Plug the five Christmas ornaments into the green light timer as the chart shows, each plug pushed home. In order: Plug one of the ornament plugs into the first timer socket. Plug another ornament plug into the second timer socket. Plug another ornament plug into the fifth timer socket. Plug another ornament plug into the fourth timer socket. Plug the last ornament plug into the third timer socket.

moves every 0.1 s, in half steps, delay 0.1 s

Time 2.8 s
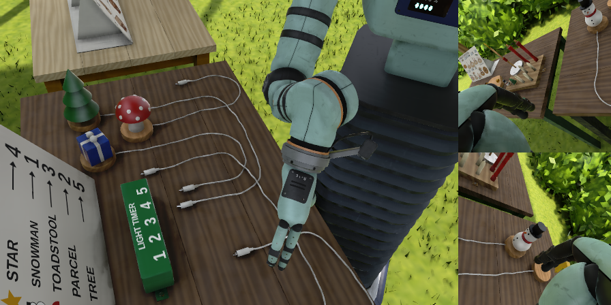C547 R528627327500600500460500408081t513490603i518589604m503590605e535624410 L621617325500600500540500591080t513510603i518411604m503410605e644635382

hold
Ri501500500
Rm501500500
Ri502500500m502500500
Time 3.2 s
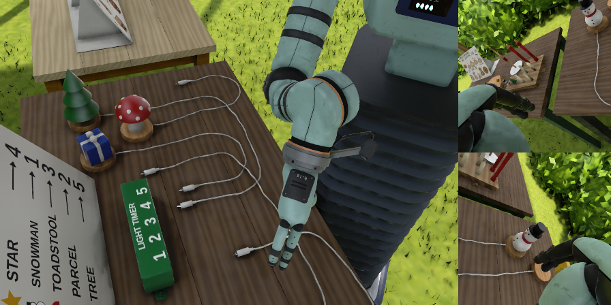C547 R528627327500600500460500408081t513490603i519589604m504590605e535624410 L621617324500600500540500591080t513510603i518411604m503410605e644635382

hold
hold
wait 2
R497512508500496500500t500501500i500497501m500499500e479500512
R492526517500490500500t500506501i500491501m500493500e462502527
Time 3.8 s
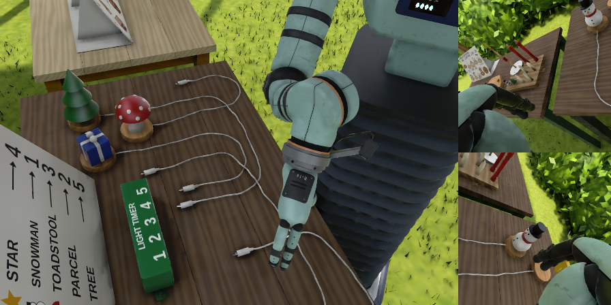C547 R528627327500600500460500408081t513490603i520589604m505590605e533624411 L621617325500600500540500591080t513510603i518411604m503410605e644635382

R489536523500484500500t500511501i500486501m500488500e462508537
R487544528500482500500t500515501i500488500m500488500
R486548531499480498500t500513500i500490500m500488500
R485548529499478498500t500511500i500489500m500488500
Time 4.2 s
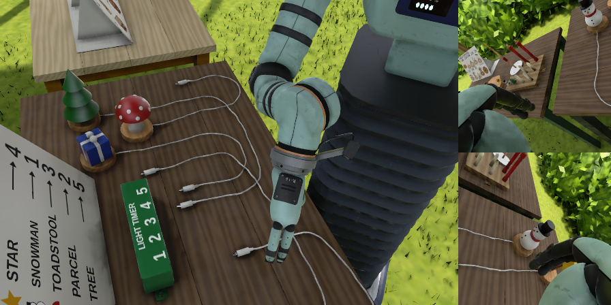C547 R525636332500600500472500404060t513503605i520574605m505577605e526627421 L621617325500600500540500591080t513510603i518411604m503410605e644635382

R485548529500478500500t500512500i500489500m500488500
R486548531500480500500t500512500i500489500m500488500
R486550531500480500500t500511500i500494500m500488500
R483550530500480500500t500505500i500494500m500495500
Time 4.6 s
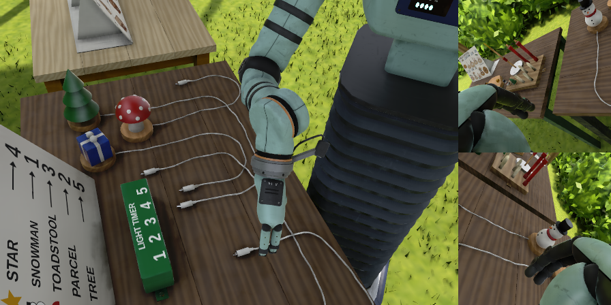C547 R522647339500600500488500401033t513516605i520561606m505562605e521630431 L621617325500600500540500591080t513510603i518411604m503410605e644635382

R483548530500480500500t500503500m500496500
R487548530499478498500t500502499i500497499m500498499
R487550530499478498500t501513497i499493498m500492498
R485550529500480500500t500502500i500498500m500499500
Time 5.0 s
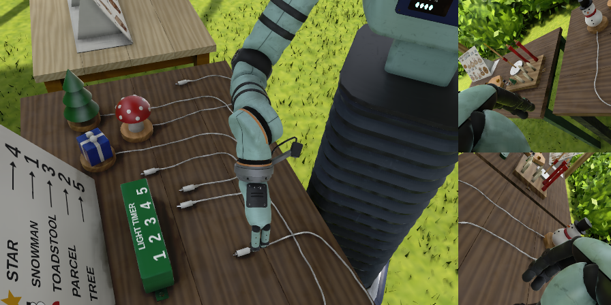C547 R518658345500600500505500400022t513522604i520556605m505557605e518630440 L621617325500600500540500591080t513510603i518411604m503410605e644635382

R485548529500480500500t501508498i500496499m500496499
R486548531500480500500t499495501i501503501m500503501
R486550531500480500500
R487548528500480500500
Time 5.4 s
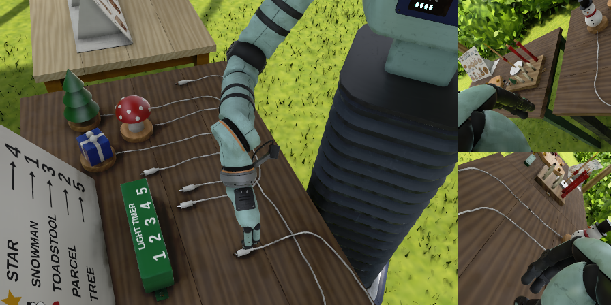C547 R514668351500600500520500402015t513526603i520554605m505554605e515630447 L621617325500600500540500591080t513510603i518411604m503410605e644635382

R488542526500482500500
R490532520500486500500
R496518511500492500500
R500506504
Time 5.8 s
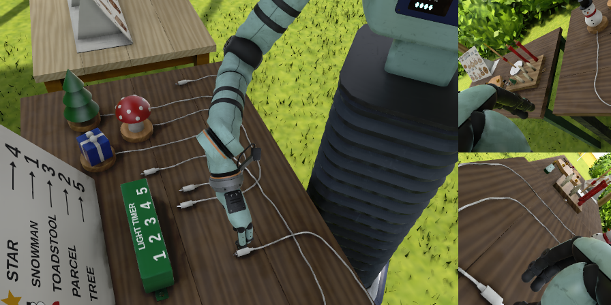C547 R512677356500600500532500405021t512522604i520556605m505556605e514629449 L621617325500600500540500591080t513510603i518411604m503410605e644635382

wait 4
R503502501
hold
hold
hold
R511514499
